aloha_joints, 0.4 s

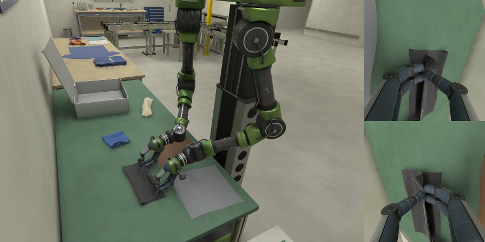R joints -55 -17 88 -91 -54 -73, 413 -21 35, 64 1 -77, -77 0 -64, 0, tips 0 -7 142, 12 8 145, -12 9 145. L joints -30 -29 96 -107 -34 -63, 406 157 35, 63 3 -77, 77 4 63, 0, tips 0 7 142, 12 -9 145, -12 -7 145. Torso joints 738. Base. Camera 682 833 817, -42 -75 -51, -88 46 4
[-0.519, -0.508, 1.668, -1.865, -0.588, -1.103, 0.00, 0.000, 0.007, 0.142, 0.012, -0.009, 0.145, -0.012, -0.007, 0.145, -0.966, -0.291, 1.529, -1.589, -0.937, -1.281, 0.00, 0.000, -0.007, 0.142, 0.012, 0.008, 0.145, -0.012, 0.009, 0.145, 0.738, 0.000, 0.000, 0.000]

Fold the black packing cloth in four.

[-0.537, -0.510, 1.645, -1.907, -0.617, -1.052, 0.00, 0.000, -0.006, 0.136, 0.012, 0.004, 0.140, -0.012, 0.004, 0.140, -0.983, -0.289, 1.503, -1.609, -0.958, -1.255, 0.00, 0.000, 0.006, 0.135, 0.012, -0.003, 0.140, -0.012, -0.004, 0.140, 0.738, 0.000, 0.000, 0.000]
